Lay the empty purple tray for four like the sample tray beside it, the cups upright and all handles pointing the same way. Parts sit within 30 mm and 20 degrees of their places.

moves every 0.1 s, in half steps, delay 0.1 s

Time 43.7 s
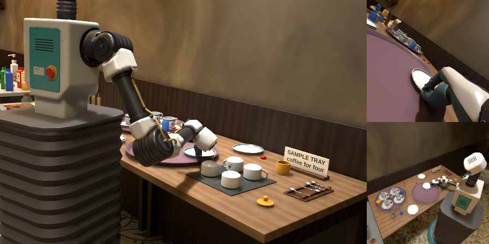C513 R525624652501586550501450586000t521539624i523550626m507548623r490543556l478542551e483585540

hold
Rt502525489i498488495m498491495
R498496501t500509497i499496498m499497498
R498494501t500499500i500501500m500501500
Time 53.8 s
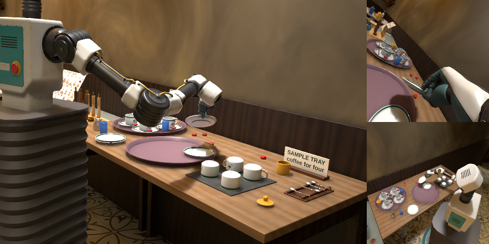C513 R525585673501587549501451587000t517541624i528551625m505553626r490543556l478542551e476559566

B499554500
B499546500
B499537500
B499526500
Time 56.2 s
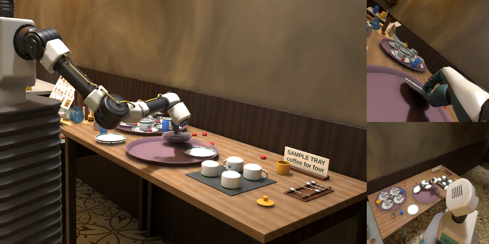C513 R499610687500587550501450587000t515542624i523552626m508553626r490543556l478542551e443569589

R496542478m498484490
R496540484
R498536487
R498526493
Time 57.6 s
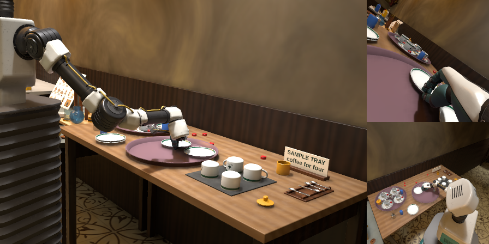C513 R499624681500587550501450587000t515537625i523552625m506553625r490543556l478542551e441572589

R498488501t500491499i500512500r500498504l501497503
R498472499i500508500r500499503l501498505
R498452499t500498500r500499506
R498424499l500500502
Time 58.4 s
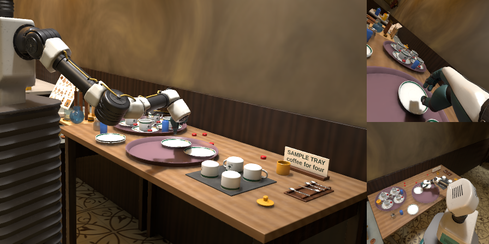C513 R496600682499587550498450587018t515530625i523564625m506563625r490540565l478539557e446562579

R433460519500470500500l501500502
R422470522500466500500
R418476523500464500500
R416478522502464501500
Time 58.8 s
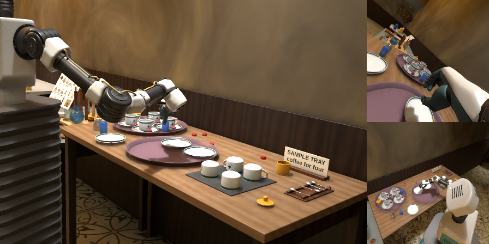C513 R481594686487587548477451584018t515531625i523564625m506563625r490540566l479539559e446562581

R418476523500464500500
R418476523500462500500
R417476525500462500500
R417478525500464500500
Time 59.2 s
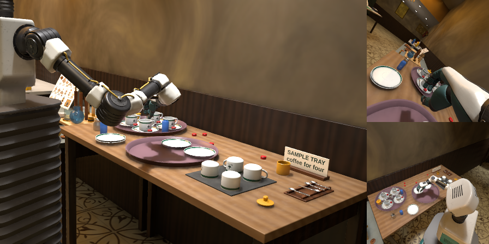C513 R465590690477587544458450576018t515531625i523564625m506563625r490540566l479539559e445565586

R418478523500464500500
R418476523500464500500
R415476524499464502500
R415476524500464500500
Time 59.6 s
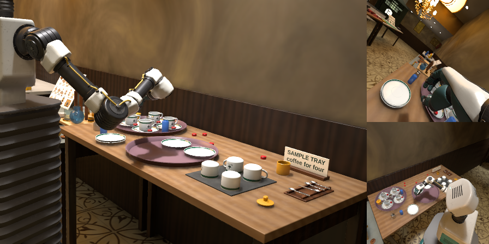C513 R448586695466587537440450562018t515531625i523564625m506563625r490540566l479539559e441572597

R422478522500466500500
R452484515498478499500
R480492504
hold
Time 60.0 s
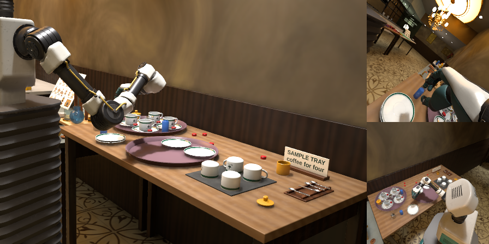C513 R435583699460587528428451550018t515531625i523564625m506563625r490540566l479539559e435578611

hold
hold
hold
R497498503
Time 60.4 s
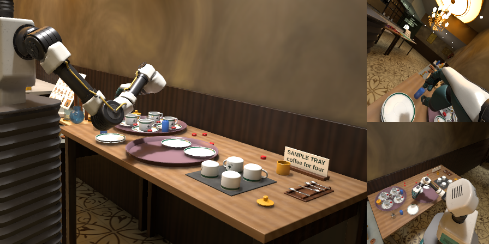C513 R435583699460587528429451550018t515531625i523564625m506563625r490540566l479539559e435578611

hold
R496498501
hold
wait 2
R502530494
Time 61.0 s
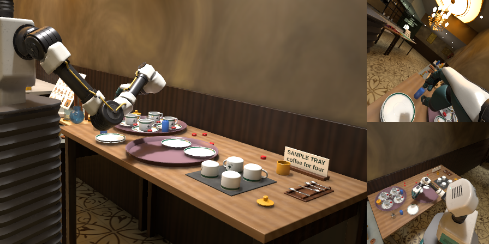C513 R435583699460587528429451550018t515531625i523564625m506563625r490540566l479539559e435578611

R505562489502500501500
R506578487
R505572491
R502572492
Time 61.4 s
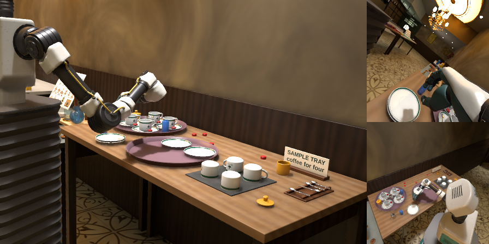C513 R436594697459586529429450549018t515531625i523564625m506563625r490540566l479539559e433580609

R499570496500500500500
R499568498
R498560499
R498538499
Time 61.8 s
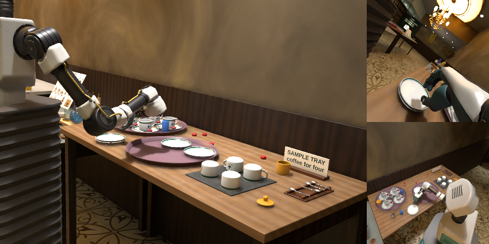C513 R437610696459586529429449549018t515531625i523564625m506563625r490540566l479539559e428583610

hold
hold
hold
hold
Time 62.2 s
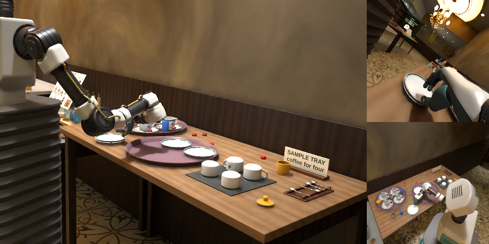C513 R437615696459586529429450549018t515531625i523564625m506563625r490540566l479539559e427584611

hold
R498496499
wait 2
R498518499498500499500
R496540499
R496538501
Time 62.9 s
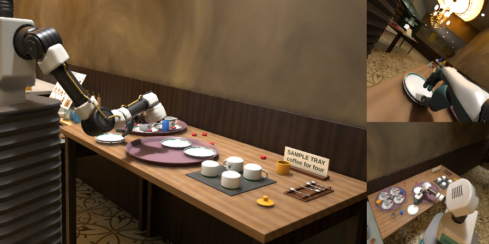C513 R437616696459587529429450550018t515531625i523564625m506563625r490540566l479539559e427584611

R498524499t500506500i501496500m500495500
R498510499
R498504499t500506500i500496500m500495500
R498500499t500506500i500496500m500495500
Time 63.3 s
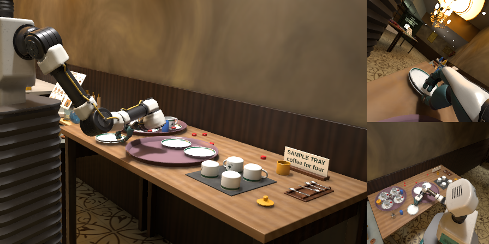C513 R437623696459587528429450550011t515535625i524561625m506560625r490540566l479539559e425585613

R498500499t500505499i500496500m500495500
R498502499t500500499i500495500m500495500
Rt500498500i500495500m500495500
Ri500495500m500500499
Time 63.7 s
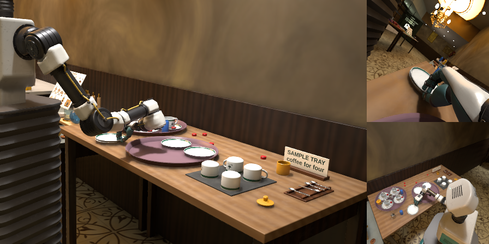C513 R437623696459587529429450550001t515539624i524556625m506555625r490540566l479539559e425585614

Rt501505499i499498499m500498499
Rt502517494i498494497m499493496r500500498l500500498
Rt503527487i497489494m499488493r500500497l500500497
Rt504528486i497487494m499485492
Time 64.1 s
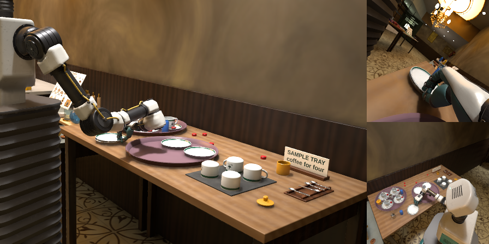C513 R437623696459587529429450550000t515540624i523552625m506553625r490540565l479539558e425585614

R496500499r500500497l501501497
Rr500500497
Rl501501498
R498496501r500500497l500500498
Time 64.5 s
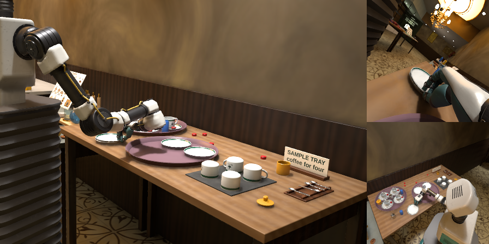C513 R437623696459586529429450550000t514541624i524552624m503552624r490540562l479540555e425585613

R497484503
R494468505r500500497l500500498
R490454505
R485448508
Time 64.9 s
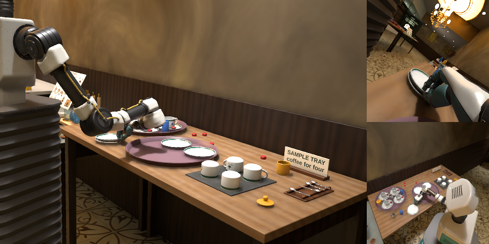C513 R436621697459587529429450550000t514541623i524552624m503551624r491540559l479540553e425585613

R479442513t504527487r499501499l500501499
R474434517
R474424517
R479412514t503526487i496486493m502486492r500501499l500501499
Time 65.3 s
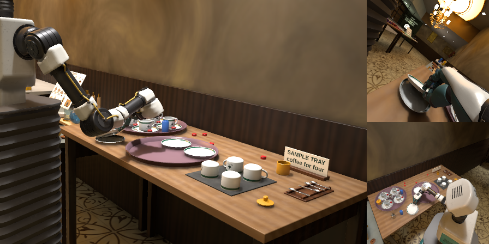C513 R433609699459587528429450550000t514542623i524553625m503551624r490541557l479541551e425585612

R490402505
R504402495
R528422475500504500500t502524488r500502499
R551452457499510502500
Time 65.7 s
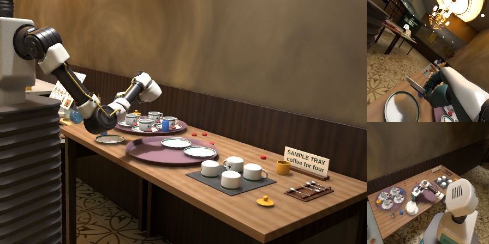C513 R431590701460587528429451550000t515543623i521554625m506552625r490542556l478542551e430582613

R569478444501514502500
R581490435502514501500
R585496434500514500500
R585498434500516500500
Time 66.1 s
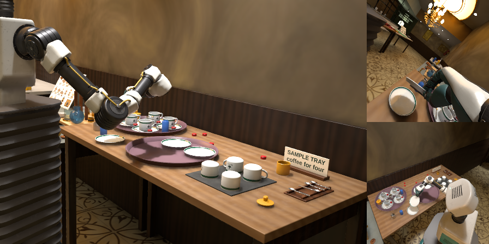C513 R445584690462587532434450556000t515543623i521554625m506552625r490543556l478542550e442571597

R585498434500516500500
R585496432500516500500
R585496432500516500500
R580498436500514500500
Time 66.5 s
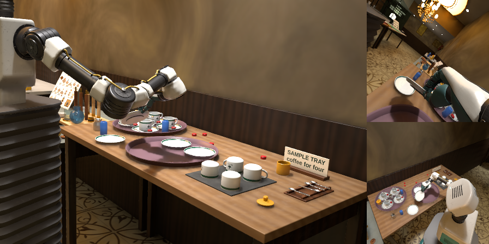C513 R464584676466587536441450563000t515543623i521554625m506552625r490543556l478542550e450556582

R548496460500508500500t501523489m498485491
R515496486
hold
hold
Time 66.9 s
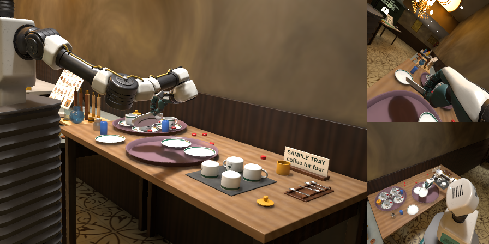C513 R476584667468587538445450567000t515542623i521553625m508552625r490543556l478542550e452549577

hold
hold
R498498499
Rm497484490
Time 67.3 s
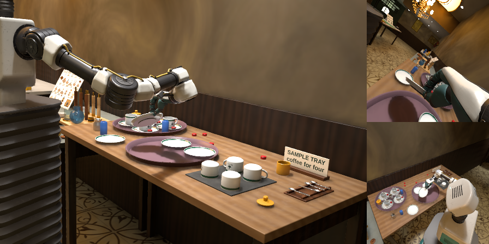C513 R475584667468587538445450567000t515542623i521553625m508552625r490543556l478542550e452549577

hold
R496496501
hold
R496502499
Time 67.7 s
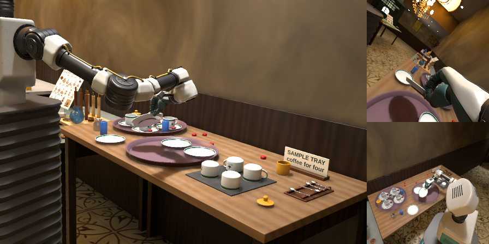C513 R475585667468587538445450567000t514542623i521554625m505552625r490543556l478542550e452549577

R498536499
R498574501502502501500
R496588501t500522489m500484489
R496578499
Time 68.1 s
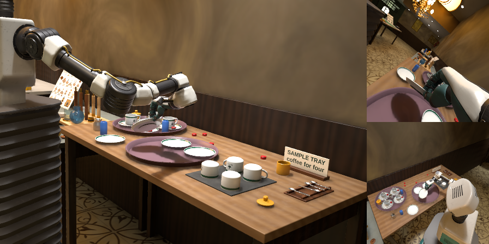C513 R475593667468587539445450567000t514542623i521554625m505552625r490543556l478542550e450554579

R500560494
R505544491
R511538485
R514540481
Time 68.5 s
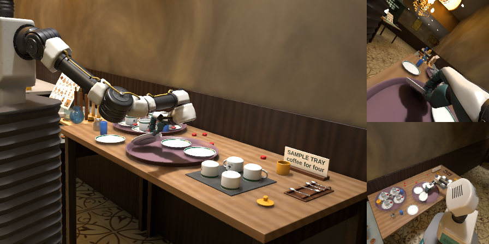C513 R476607666468586539446450567000t514542623i521553625m506552625r490543556l478542550e447562584

R514542481
R512542483t500523490i499486494
R507540485
R505534489t500524489i500488494
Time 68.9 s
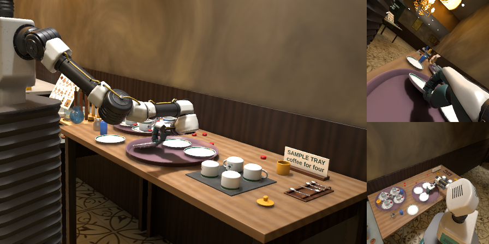C513 R479617662468586539446449567000t514541623i521552624m506551624r490543556l478542550e446565589

R502526494
R499518498i499490495m499486491
R496508499t500526488i497493497
hold
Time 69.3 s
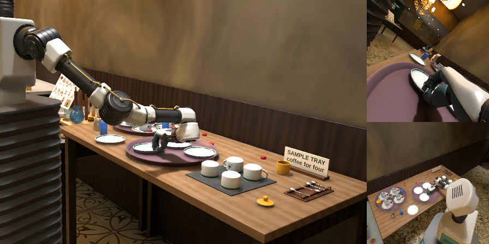C513 R480624661468586539446449567000t514540624i524551624m506550623r490543556l478542550e446567594

hold
Rt501526488i498491496
Rt500520492i499493497m499489494
Rt500507498i500498499m500496498
R498494501t500499500i500501500m500501500
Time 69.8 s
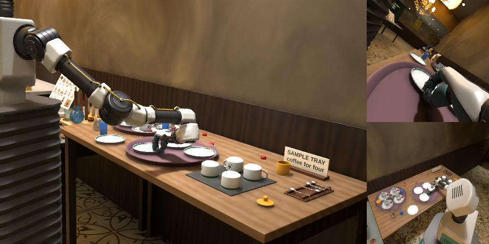C513 R480624661468586539446450567000t514540624i523552624m506551623r490543556l478542550e446567594

R498492501t500497500i500503500m500503500
R498490499t500495500i500505500m500505500
R496490499t500492500i500509501m500510501r500498504l500498504
R496488499t501492500m500509501l500499503
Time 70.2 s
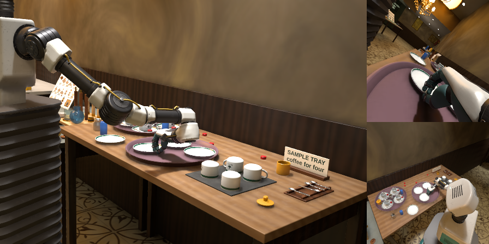C513 R480623661468586539446450567005t514535624i523556624m506555624r490543556l478542551e446567593

R498470499t501496500i501505501m500506501r500498507l501498506
R500448500r500500504l500499503
R498418499r500500504
R493400504i500501500l500500502
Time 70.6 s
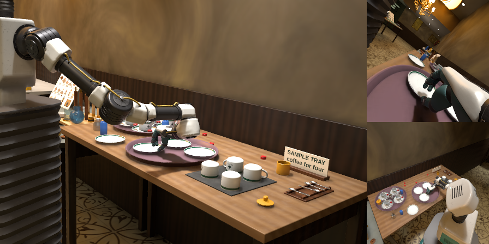C513 R481618661468587539446450567018t515530624i524562625m506563625r490541562l479539556e447565590

R477408514501496498500m500501500r500500502
R460430530501492498500
R437460550498488499500r500499501l501500502
R421482566496486499500r500499501
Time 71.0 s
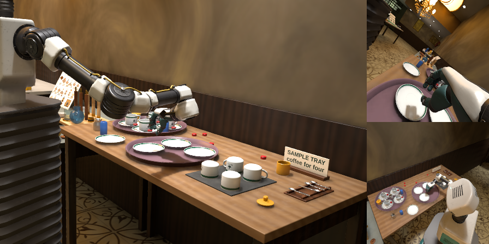C513 R476600664468587538443451566018t515530624i524563625m506563625r490541565l478539558e449557581

R413494574497484497500
R410496575497484497500
R408496575499484498500
R410498571499484498500
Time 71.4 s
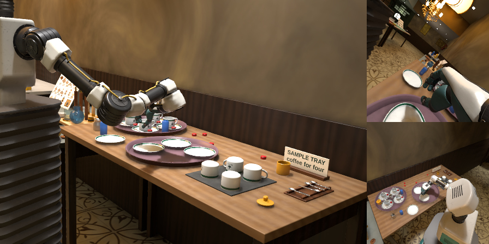C513 R459598678466588532435453560019t515530624i524563625m506564625r490540566l479539559e444567589

R415502566497484495500
R423510560497486495500
R444528548499490498500
R463548531500494500500
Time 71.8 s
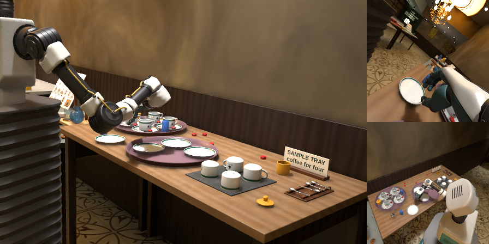C513 R441600693465590526428456553019t515530624i524563625m506564625r490540566l479539559e434579605

R481568513
R491574502
R497550497
hold
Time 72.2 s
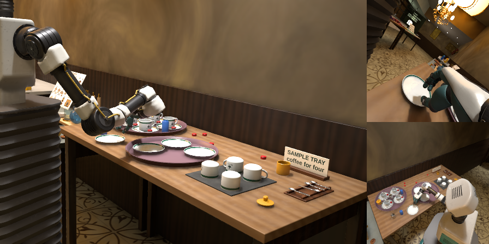C513 R437613697464590525426456551019t515530624i524563625m506564625r490540566l479539559e426584612

R498498499
hold
R498500501
R497524503
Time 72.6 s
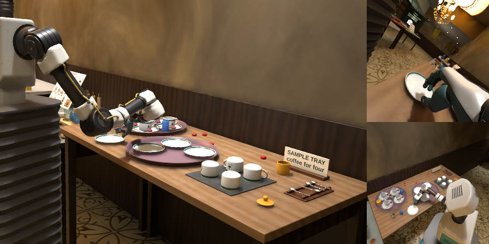C513 R437616697464590525426456551019t515530624i524563625m506564625r490540566l479539559e425585612

R495546503
R496544501
R498526501t500505500i500495500m500496500
R498510501
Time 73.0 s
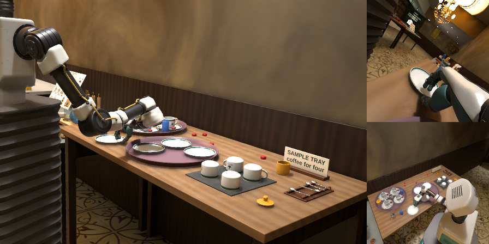C513 R436624697464590525426456551018t515530624i524563625m506563625r490540566l479539559e423586614

R496502499t500504500i500495500m500496500
R496502499t500503500i500495500m500496500
R498502499t500503500i500495500m500496500
R498502499t500503500i500494500m500495500
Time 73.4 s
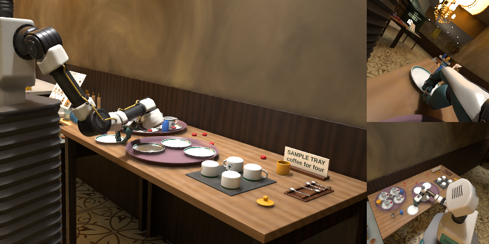C513 R436625697464590525426456551005t515537624i524556626m506558625r490540566l479539559e423586615

Rt500502501i500495500m500495500
Rt500502500i500499499m500495500
R498502499498500499500t500503499i499496498m500498499
Rt502515494i497491496m499494496r500500498l500500498
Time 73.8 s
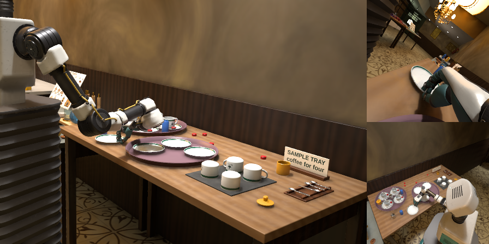C513 R436625697464590525426456551000t515539624i524553625m506554626r490540566l479539559e423586615

Rt503525488i496486494m499488493r500500497
Rt504528486i496485494m499487493l501500497
Ri496484493r500500497
Rr500500497l501500498
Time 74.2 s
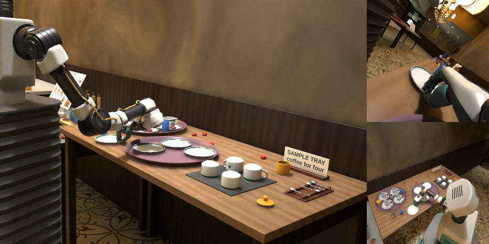C513 R436625697464590525426456551000t515541623i523552625m506552624r490540563l479539557e423586615

Rm499490495r500500497l500500498
R498498499r500500497l500500498
R496484501
R493468502r500501497l500501498
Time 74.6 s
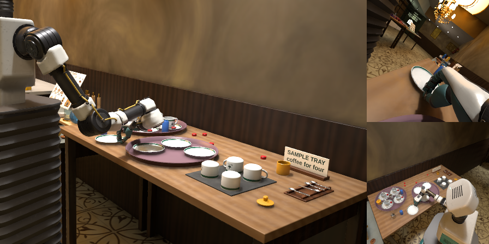C513 R436625697464590525426456552000t514541623i521552625m506552624r491540559l479539554e423586615

R488454505
R485448508
R477440514t504526487r499501499l500501498
R472432517
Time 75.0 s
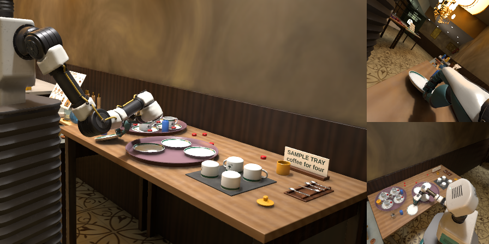C513 R434616698464590525426457552000t514542623i521552625m506552624r491541557l479540552e423586614

R474420515
R482408511t503525488m499488494r500501499
R492398506
R504396499
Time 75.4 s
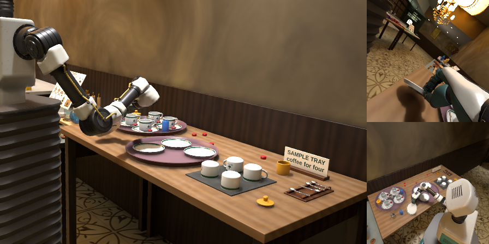C513 R430599701465590524426457552000t514543623i521553626m504553625r490542556l478541551e424585615

R531418488
R557448478
R582476471
R598490467
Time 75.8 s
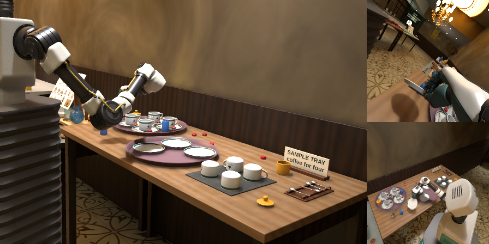C513 R439585698465590524426457552000t513543623i520553626m503553625r490542556l478541551e434578614

R603496464502502501500
R594496466
R559496478t503523488i499483492m502487492r500501500l500501500
hold
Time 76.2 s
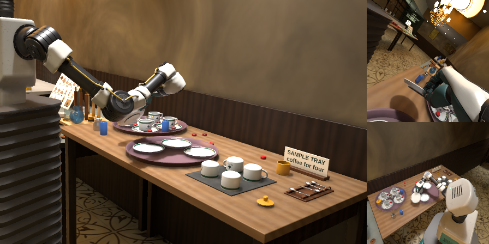C513 R460585691464590526427456552000t513543623i521553626m503553625r490542556l478541551e444568611

hold
R494496500
Rt503523489i498485493m500486491
B498497501
